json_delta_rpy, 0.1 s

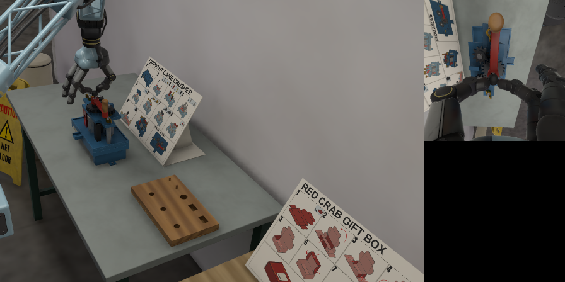R 591 554 244, 1 0 -100, -100 1 -1, 13, tips 0 -21 158, 30 94 176, 0 16 161, -30 94 176. Base. Camera 86 -879 973, 51 69 -52, 83 -54 10

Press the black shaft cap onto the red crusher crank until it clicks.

{"arm": {"position": {"x": 0.3, "y": -0.3, "z": -1.5}, "grip": 0.00}}
